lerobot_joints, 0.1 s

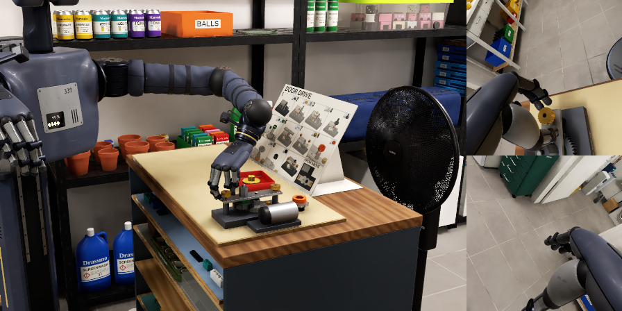R joints 3 114 15 121 97 -62 39, 454 -353 306, 0 0 -100, 100 0 0, 96, tips 15 -12 123, 21 106 124, 4 106 125, -13 107 122, -28 104 102. L joints 84 50 -91 91 120 -67 -67, 513 182 93, 0 1 -100, 15 99 1, 32, tips 15 -23 124, 24 -70 125, 6 -70 125, -10 -39 64, -21 -40 57. Torso joints 663. Base. Camera 1283 -882 590, -55 78 -29, 82 58 0
{"right_j1.pos": 2.8, "right_j2.pos": 113.6, "right_j3.pos": 14.5, "right_j4.pos": 120.7, "right_j5.pos": 96.8, "right_j6.pos": -61.8, "right_j7.pos": 38.9, "right_grip.pos": 100, "right_thumb_x.pos": 14.9, "right_thumb_y.pos": -12.0, "right_thumb_z.pos": 123.1, "right_index_x.pos": 21.1, "right_index_y.pos": 105.6, "right_index_z.pos": 124.2, "right_middle_x.pos": 3.9, "right_middle_y.pos": 106.3, "right_middle_z.pos": 125.3, "right_ring_x.pos": -12.5, "right_ring_y.pos": 106.7, "right_ring_z.pos": 121.6, "right_little_x.pos": -28.2, "right_little_y.pos": 104.4, "right_little_z.pos": 102.2, "left_j1.pos": 84.3, "left_j2.pos": 50.2, "left_j3.pos": -91.2, "left_j4.pos": 90.5, "left_j5.pos": 119.5, "left_j6.pos": -67.2, "left_j7.pos": -66.8, "left_grip.pos": 33, "left_thumb_x.pos": 15.1, "left_thumb_y.pos": -23.0, "left_thumb_z.pos": 124.3, "left_index_x.pos": 24.0, "left_index_y.pos": -69.9, "left_index_z.pos": 125.2, "left_middle_x.pos": 6.5, "left_middle_y.pos": -69.7, "left_middle_z.pos": 124.7, "left_ring_x.pos": -9.5, "left_ring_y.pos": -39.3, "left_ring_z.pos": 63.8, "left_little_x.pos": -21.3, "left_little_y.pos": -39.6, "left_little_z.pos": 56.5, "t1.pos": 662.8, "forward.pos": 0.0, "left.pos": 0.0, "turn_left.pos": 0.0}

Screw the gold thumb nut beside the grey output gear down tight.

{"right_j1.pos": 2.8, "right_j2.pos": 113.5, "right_j3.pos": 14.5, "right_j4.pos": 120.6, "right_j5.pos": 96.8, "right_j6.pos": -61.8, "right_j7.pos": 38.9, "right_grip.pos": 100, "right_thumb_x.pos": 14.9, "right_thumb_y.pos": -12.0, "right_thumb_z.pos": 123.1, "right_index_x.pos": 21.1, "right_index_y.pos": 105.6, "right_index_z.pos": 124.3, "right_middle_x.pos": 3.9, "right_middle_y.pos": 106.3, "right_middle_z.pos": 125.3, "right_ring_x.pos": -12.6, "right_ring_y.pos": 106.7, "right_ring_z.pos": 121.6, "right_little_x.pos": -28.2, "right_little_y.pos": 104.3, "right_little_z.pos": 102.2, "left_j1.pos": 87.7, "left_j2.pos": 56.5, "left_j3.pos": -96.4, "left_j4.pos": 101.5, "left_j5.pos": 108.9, "left_j6.pos": -50.9, "left_j7.pos": -38.3, "left_grip.pos": 33, "left_thumb_x.pos": 14.8, "left_thumb_y.pos": -23.5, "left_thumb_z.pos": 124.3, "left_index_x.pos": 24.0, "left_index_y.pos": -70.0, "left_index_z.pos": 125.2, "left_middle_x.pos": 6.5, "left_middle_y.pos": -69.8, "left_middle_z.pos": 124.7, "left_ring_x.pos": -9.5, "left_ring_y.pos": -39.3, "left_ring_z.pos": 65.8, "left_little_x.pos": -21.3, "left_little_y.pos": -39.6, "left_little_z.pos": 58.5, "t1.pos": 662.9, "forward.pos": 0.0, "left.pos": -0.1, "turn_left.pos": 0.0}
